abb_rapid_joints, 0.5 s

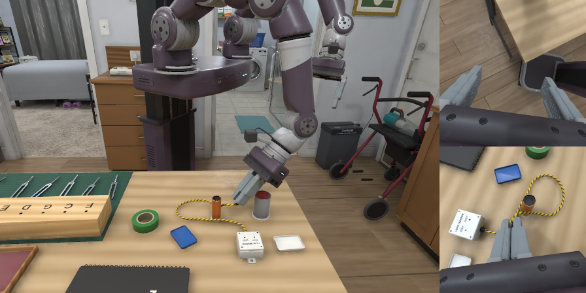R joints 3 50 38 79 133 -48 158, 355 -323 68, -37 -52 -77, -87 49 8, 5. L joints -10 25 19 105 43 37 64, 419 34 238, -4 -40 -91, -100 0 4, 94. Torso joints 802. Camera 578 -792 438, -47 78 -42, 85 53 3
T_ROB_R: MoveAbsJ [2.6,50.4,37.9,78.9,133.2,-47.6,157.9], vmax, fine, tool0;
T_ROB_R: g_MoveTo 5.3;
T_ROB_L: MoveAbsJ [-10.0,25.5,18.7,105.2,42.8,36.6,64.0], vmax, fine, tool0;
T_ROB_L: g_MoveTo 94.0;
Set_torso [802.3];

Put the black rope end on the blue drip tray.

T_ROB_R: MoveAbsJ [12.5,51.7,38.5,76.6,128.4,-48.9,161.3], vmax, fine, tool0;
T_ROB_R: g_MoveTo 0.1;
T_ROB_L: MoveAbsJ [-9.9,25.6,18.7,105.1,42.7,36.7,64.1], vmax, fine, tool0;
